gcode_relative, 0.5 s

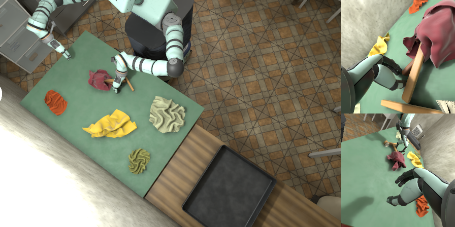R 617 -199 93, 0 0 -100, 18 98 0, 40, tips 13 13 105, 18 66 105, 3 66 105. L 589 142 14, 0 0 -100, -99 -15 0, 24, tips 13 -21 105, 18 -57 105, 3 -58 105. Base. Camera 797 667 1245, -20 -15 -97, -57 82 -1

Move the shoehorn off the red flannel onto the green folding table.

T2 G91 G1 X3.2 Y-22.3 Z0.0 A0.1 B0.1 C-0.1 S23.8
